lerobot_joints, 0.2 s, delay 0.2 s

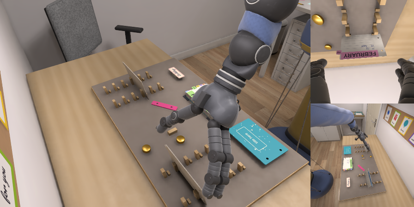R joints 114 11 -117 91 -56 -13 85, 964 83 133, 60 8 -79, 4 99 13, 152, tips 0 -106 167, 15 105 169, -15 105 169. Torso joints 618. Base. Camera 1160 328 571, -35 -66 -67, -87 50 -3
{"j1.pos": 113.6, "j2.pos": 11.2, "j3.pos": -117.4, "j4.pos": 91.0, "j5.pos": -55.8, "j6.pos": -13.4, "j7.pos": 84.7, "grip.pos": 100, "thumb_x.pos": 0.0, "thumb_y.pos": -106.4, "thumb_z.pos": 167.4, "index_x.pos": 15.2, "index_y.pos": 104.6, "index_z.pos": 169.4, "middle_x.pos": -15.2, "middle_y.pos": 104.6, "middle_z.pos": 169.0, "t1.pos": 618.1, "forward.pos": 0.0, "left.pos": 0.0, "turn_left.pos": 0.0}

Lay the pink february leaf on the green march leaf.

{"j1.pos": 112.9, "j2.pos": 11.2, "j3.pos": -117.6, "j4.pos": 90.8, "j5.pos": -55.4, "j6.pos": -14.0, "j7.pos": 84.5, "grip.pos": 100, "thumb_x.pos": 0.0, "thumb_y.pos": -102.3, "thumb_z.pos": 170.4, "index_x.pos": 15.2, "index_y.pos": 99.7, "index_z.pos": 173.4, "middle_x.pos": -15.2, "middle_y.pos": 100.6, "middle_z.pos": 172.0, "t1.pos": 617.9, "forward.pos": 0.0, "left.pos": 0.1, "turn_left.pos": 0.0}
